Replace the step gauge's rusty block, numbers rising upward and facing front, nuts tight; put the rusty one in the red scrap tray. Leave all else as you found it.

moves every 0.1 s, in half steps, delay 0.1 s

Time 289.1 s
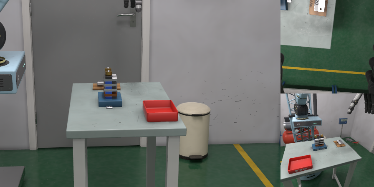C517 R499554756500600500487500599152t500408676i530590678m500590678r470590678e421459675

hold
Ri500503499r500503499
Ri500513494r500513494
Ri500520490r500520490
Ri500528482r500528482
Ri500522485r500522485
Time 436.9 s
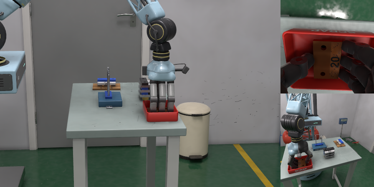C517 R521634647500600500508500400045t500465676i530532678m500533679r470533678e450479679

hold
R500500500t500512497i500493498m500493498r500492498
Rt500504499i500497499m500498499r500497499
Rt500499500i500501500m500501500r500501500
hold
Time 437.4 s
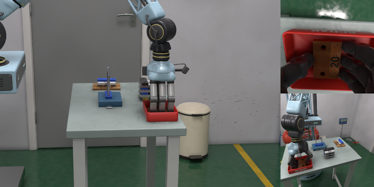C517 R521635647500600500508500400046t500464676i530533678m500533678r470533678e450480679

Ri500501500m500501500r500501500
Rt500499500i500501500m500501500r500502500
Rt500497500i500504500m500504500r500504500
Rt500496500i500505500m500505500r500505500
Rr500503500
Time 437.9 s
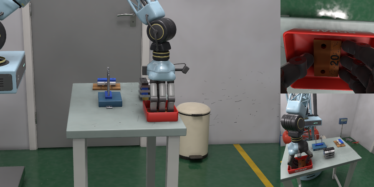C517 R521634647500600500508500400049t500463676i530534678m500535678r470535678e450479679

hold
hold
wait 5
R500494500
R500474500
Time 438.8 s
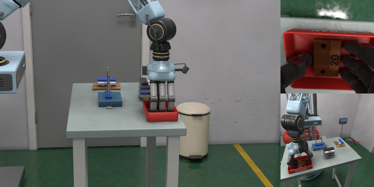C517 R521634647500600500508500400056t500460676i530538678m500539678r470538678e450479679

R498452500
R495428505500502500500
R490418518
R478432544
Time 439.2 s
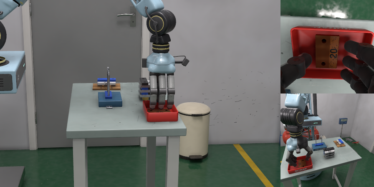C517 R520625647500600500508500400056t500460676i530538678m500539678r470538678e444475679

R462458571
R448480595
R443490612e436480547
R437496619500502500500
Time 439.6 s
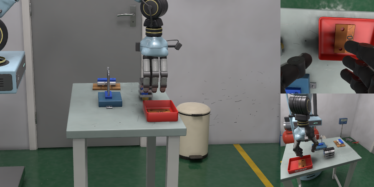C517 R513615661500600500508500400056t500460676i530539678m500539678r470538678e431467683

R435496621
R435494621
R436494623500502502500
R436496623
